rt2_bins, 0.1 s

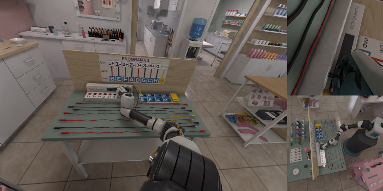R 495 -660 55, 12 -90 -43, 99 10 6, 0, tips 15 38 105, 18 58 108, 7 46 62, -10 43 56, -23 42 51. Base. Head -62 34. Camera 90 -80 575, 31 -73 -60, -88 -46 11

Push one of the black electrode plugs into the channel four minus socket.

0 128 128 127 128 128 128 254 128 128 128 128 128 128 128 128 128 128 128 128 128 128 128 128 128 128 128 128
